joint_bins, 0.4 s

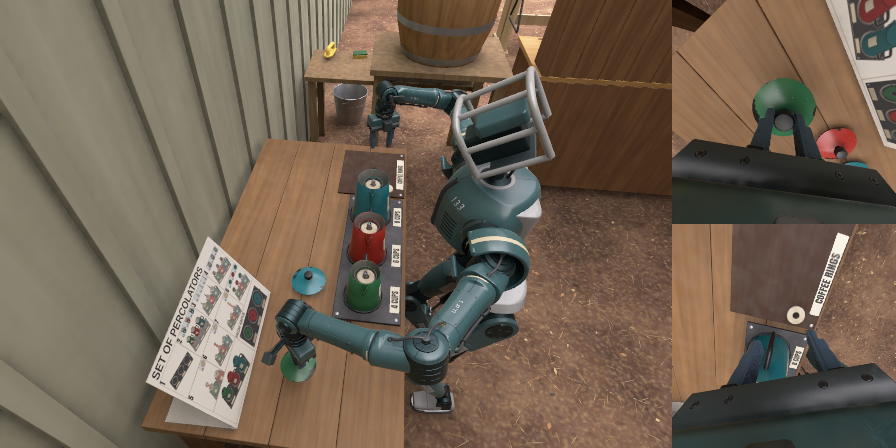R joints 103 91 -85 116 -82 106 -90, 330 -428 222, 0 0 -100, -90 -45 0, 60. L joints 103 60 -113 83 -83 79 -116, 501 405 107, 1 1 -100, 69 -72 0, 27. Torso joints 372. Base. Camera 347 860 1103, 8 -69 -72, -99 -12 0

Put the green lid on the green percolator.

128 128 128 128 128 128 128 140 145 131 138 186 128 146 183 44 128 128 128 128
